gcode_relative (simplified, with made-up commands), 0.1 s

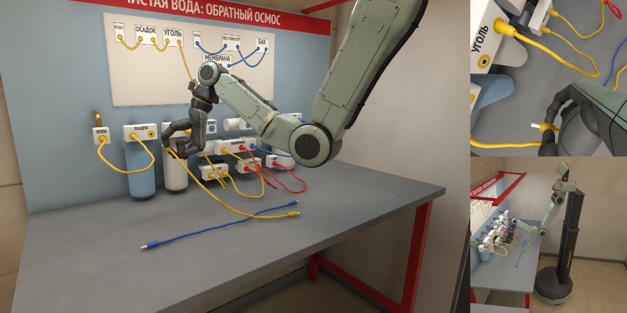R 647 133 213, 49 73 -48, -14 -48 -87, 1, tips 21 41 128, 28 67 130, 8 54 76, -14 52 67. Base. Camera -41 609 396, 64 -73 -24, -76 -65 -1

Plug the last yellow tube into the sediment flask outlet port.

G91 G1 X19.7 Y-3.3 Z6.6 A1.2 B-0.5 C-1.5 S0.0
